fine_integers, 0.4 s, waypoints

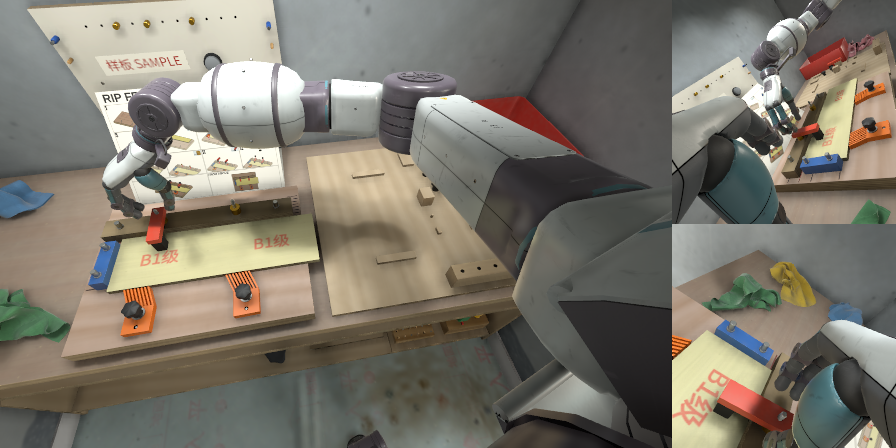R 720 143 136, -1 2 -100, 28 96 1, 47, tips 21 24 153, 34 92 154, 9 92 155. L 636 512 241, 9 -34 -94, -22 91 -35, 119, tips 21 14 152, 30 -130 154, 6 -130 154. Base. Head -27 54. Camera 144 -33 654, 53 -27 -81, -46 -89 0
72031,14304,13563,-4452,-31020,-252,4719,2146,2447,15296,3365,9196,15427,900,9216,15469,63625,51190,24145,-3618,30255,-5400,11900,2140,1353,15194,2992,-12963,15359,580,-13015,15447,0,0,0,-4781,9374

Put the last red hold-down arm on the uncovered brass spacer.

69422,5443,17628,-7298,-30443,-295,7981,2141,692,15301,3367,10861,15429,903,10970,15375,63584,51128,24135,-3618,30259,-5387,11900,2137,1351,15194,2994,-12958,15361,580,-13010,15449,-6,0,-1,-4770,9374
